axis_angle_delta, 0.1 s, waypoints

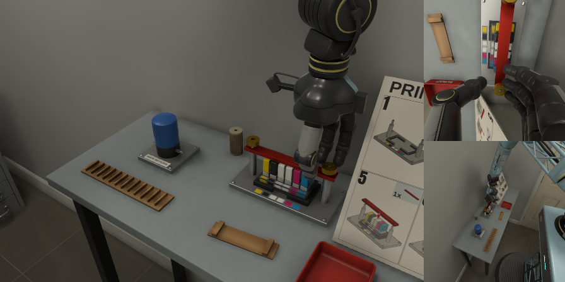R 534 -499 114, 1 0 -100, 99 -13 1, 29, tips 0 -27 176, 30 25 178, 0 25 178, -30 34 180. Camera -23 -605 536, 71 42 -56, 47 -88 -6

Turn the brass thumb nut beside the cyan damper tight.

position: 3.0 2.3 -0.2; rotation: 0.07 -0.07 1.00 3.0; thumb: 0.0 0.0 0.0; index: 0.0 0.0 0.1; middle: 0.0 0.0 0.0; ring: 0.0 -0.9 -0.2
